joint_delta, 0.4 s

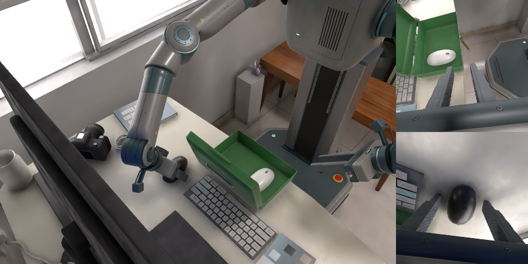R joints 85 2 -124 38 -58 91 15, 670 -114 16, -42 -13 -90, 28 -96 0, 87. L joints 66 83 -86 135 -74 42 -56, 394 234 134, 7 -70 -71, -99 0 -10, 35. Torso joints 665. Camera 983 407 875, -43 -51 -75, -73 68 -5

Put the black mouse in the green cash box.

R497496500489500503495464 L500499500499501500500500
